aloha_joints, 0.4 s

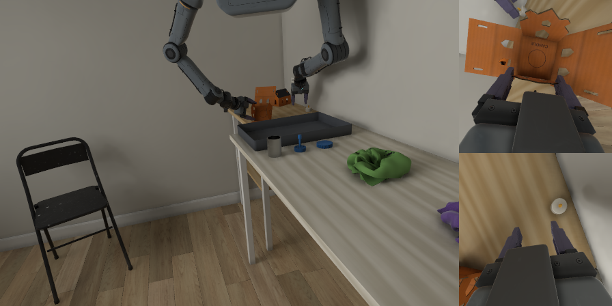R joints 0 12 -22 84 -4 -55 21, 481 -180 74, 42 3 -91, 12 -99 2, 62. L joints 27 37 -110 81 39 -3 -24, 353 89 67, 62 -62 -47, -52 12 -85, 86. Torso joints 655. Base. Camera -1348 -54 442, 93 17 -34, 14 -98 -10
[0.466, 0.652, -1.913, 1.407, 0.689, -0.056, -0.415, 0.92, -0.007, 0.208, -0.380, 1.458, -0.073, -0.963, 0.371, 0.66, 0.655, 0.000, 0.000, 0.000]

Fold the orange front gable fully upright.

[0.465, 0.649, -1.912, 1.399, 0.693, -0.048, -0.413, 0.89, 0.044, 0.176, -0.397, 1.383, 0.151, -0.977, 0.458, 0.66, 0.655, 0.000, 0.000, 0.000]
